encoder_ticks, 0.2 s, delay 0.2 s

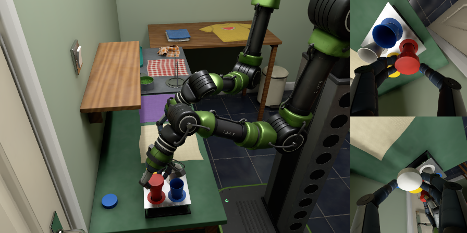R joints -44 8 105 -38 -84 -91, 500 101 151, 29 34 -89, -76 65 1, 45, tips 0 -30 145, 12 32 147, -12 31 147. L joints 6 4 110 -14 -75 -140, 560 272 139, 16 -18 -97, 74 67 -1, 44, tips 0 30 144, 12 -32 146, -12 -31 146. Torso joints 678. Base. Camera 563 869 800, -9 -81 -58, -99 12 -1
1546,2134,3247,1621,1090,1012,45,0,-30,145,12,32,147,-12,31,147,2119,2097,3305,1893,1192,453,44,0,30,144,12,-32,146,-12,-31,146,678,0,0,2048

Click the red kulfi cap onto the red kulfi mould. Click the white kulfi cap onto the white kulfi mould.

1546,2134,3247,1621,1090,1012,30,0,-20,142,12,24,144,-12,22,145,2119,2089,3283,1891,1221,461,30,0,15,141,12,-19,144,-12,-17,143,678,0,0,2048
